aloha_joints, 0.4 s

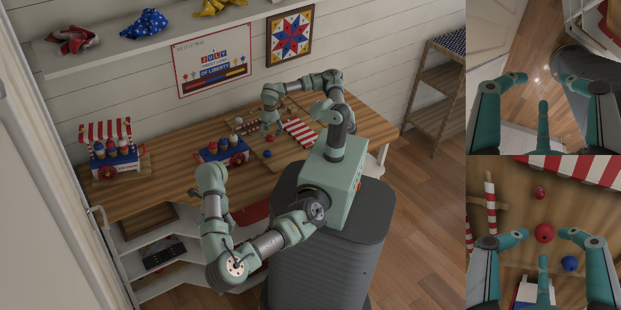R joints 93 73 -101 108 -122 99 56, 422 -420 53, 0 0 -100, -63 78 0, 55, tips 0 -36 146, 31 18 146, -31 17 146. L joints 134 71 -99 128 -108 135 -54, 304 336 278, 0 0 -100, 42 -91 0, 60, tips 0 38 147, 33 -18 146, -33 -19 147. Torso joints 321. Base. Camera -163 1065 1395, 35 -64 -68, -90 -44 -4
[2.339, 1.242, -1.733, 2.239, -1.892, 2.348, -0.949, 0.42, 0.000, 0.038, 0.147, 0.033, -0.018, 0.146, -0.033, -0.019, 0.147, 1.628, 1.267, -1.757, 1.889, -2.126, 1.728, 0.984, 0.39, 0.000, -0.036, 0.146, 0.031, 0.018, 0.146, -0.031, 0.017, 0.146, 0.321, 0.000, 0.000, 0.000]

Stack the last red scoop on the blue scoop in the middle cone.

[2.339, 1.242, -1.733, 2.239, -1.892, 2.348, -0.949, 0.42, 0.000, 0.038, 0.146, 0.033, -0.019, 0.146, -0.033, -0.019, 0.146, 1.560, 1.260, -1.761, 1.883, -2.133, 1.651, 1.017, 0.39, 0.000, -0.036, 0.146, 0.031, 0.018, 0.146, -0.031, 0.017, 0.146, 0.321, 0.000, 0.000, 0.000]
